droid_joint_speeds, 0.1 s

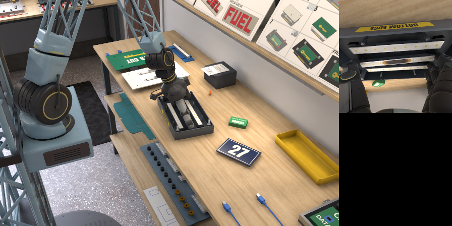R joints -30 26 -20 137 -25 -2 -39, 590 79 34, 37 -5 -93, 22 98 4, 152, tips 0 -103 169, 30 105 169, 0 98 173, -30 98 173. Torso joints 487. Camera 99 -1019 869, 29 77 -57, 93 -37 -2

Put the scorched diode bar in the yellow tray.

[0.05, -0.02, 0.02, 0.01, -0.03, 0.01, -0.01, 0.00, 0.000, 0.000, 0.000, 0.000, -0.010, 0.002, 0.000, 0.000, 0.000, 0.000, 0.000, 0.000, 0.000]
